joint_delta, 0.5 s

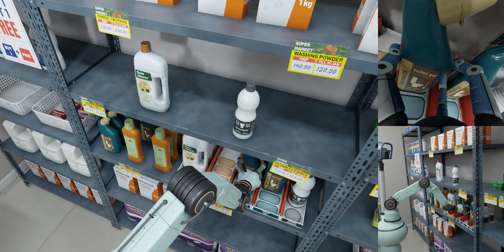R joints 24 52 92 -22 -46 103, 730 -253 116, 96 -13 -26, -13 -99 1, 73, tips 0 -86 143, 18 15 147, -19 16 148. Torso joints 313. Base. Camera -69 -287 1071, 66 30 -69, 41 -91 0

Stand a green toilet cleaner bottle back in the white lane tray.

R503502499488497513485t500525508i493480493m507481493 B500500500
